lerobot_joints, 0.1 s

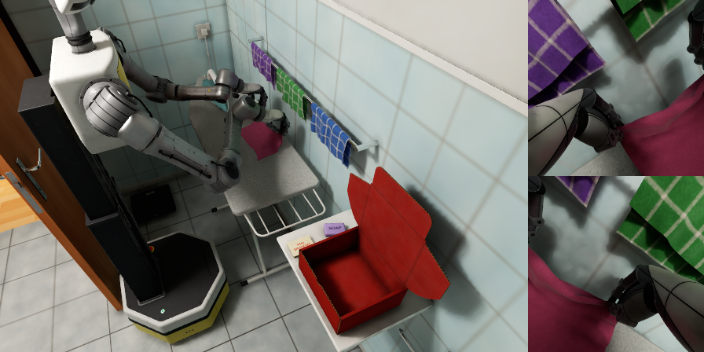R joints 36 14 -58 90 -8 -77 70, 664 10 103, 21 -1 -98, 98 -1 21, 0, tips 19 51 131, 25 63 135, 6 63 134, -11 60 131. L joints 20 32 -36 104 2 -64 49, 666 227 107, 21 0 -98, -98 0 -21, 0, tips 18 -47 132, 25 -62 135, 6 -60 134, -11 -56 131. Torso joints 896. Base. Camera 183 -1079 999, 24 67 -70, 92 -39 -6
{"right_j1.pos": 36.2, "right_j2.pos": 13.6, "right_j3.pos": -57.6, "right_j4.pos": 90.1, "right_j5.pos": -8.3, "right_j6.pos": -76.6, "right_j7.pos": 70.1, "right_grip.pos": 0, "right_thumb_x.pos": 18.9, "right_thumb_y.pos": 51.3, "right_thumb_z.pos": 130.9, "right_index_x.pos": 25.4, "right_index_y.pos": 63.5, "right_index_z.pos": 134.7, "right_middle_x.pos": 6.1, "right_middle_y.pos": 62.8, "right_middle_z.pos": 133.5, "right_ring_x.pos": -10.9, "right_ring_y.pos": 60.2, "right_ring_z.pos": 131.4, "left_j1.pos": 20.0, "left_j2.pos": 31.7, "left_j3.pos": -35.6, "left_j4.pos": 104.0, "left_j5.pos": 1.9, "left_j6.pos": -64.4, "left_j7.pos": 49.4, "left_grip.pos": 0, "left_thumb_x.pos": 18.1, "left_thumb_y.pos": -47.0, "left_thumb_z.pos": 132.2, "left_index_x.pos": 25.3, "left_index_y.pos": -61.6, "left_index_z.pos": 135.4, "left_middle_x.pos": 5.9, "left_middle_y.pos": -59.7, "left_middle_z.pos": 134.0, "left_ring_x.pos": -11.1, "left_ring_y.pos": -56.3, "left_ring_z.pos": 131.4, "t1.pos": 895.9, "forward.pos": 0.0, "left.pos": 0.0, "turn_left.pos": 0.0}

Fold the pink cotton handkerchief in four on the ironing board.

{"right_j1.pos": 36.3, "right_j2.pos": 13.5, "right_j3.pos": -57.4, "right_j4.pos": 90.1, "right_j5.pos": -7.7, "right_j6.pos": -76.9, "right_j7.pos": 69.8, "right_grip.pos": 0, "right_thumb_x.pos": 18.9, "right_thumb_y.pos": 60.8, "right_thumb_z.pos": 126.7, "right_index_x.pos": 23.4, "right_index_y.pos": 53.4, "right_index_z.pos": 131.1, "right_middle_x.pos": 6.1, "right_middle_y.pos": 60.8, "right_middle_z.pos": 132.6, "right_ring_x.pos": -11.0, "right_ring_y.pos": 61.0, "right_ring_z.pos": 131.4, "left_j1.pos": 20.1, "left_j2.pos": 31.8, "left_j3.pos": -35.7, "left_j4.pos": 104.1, "left_j5.pos": 2.5, "left_j6.pos": -64.9, "left_j7.pos": 49.2, "left_grip.pos": 0, "left_thumb_x.pos": 19.1, "left_thumb_y.pos": -61.7, "left_thumb_z.pos": 126.1, "left_index_x.pos": 22.7, "left_index_y.pos": -50.1, "left_index_z.pos": 130.5, "left_middle_x.pos": 5.9, "left_middle_y.pos": -57.4, "left_middle_z.pos": 132.4, "left_ring_x.pos": -11.1, "left_ring_y.pos": -56.7, "left_ring_z.pos": 131.4, "t1.pos": 895.9, "forward.pos": 0.0, "left.pos": 0.2, "turn_left.pos": 0.0}
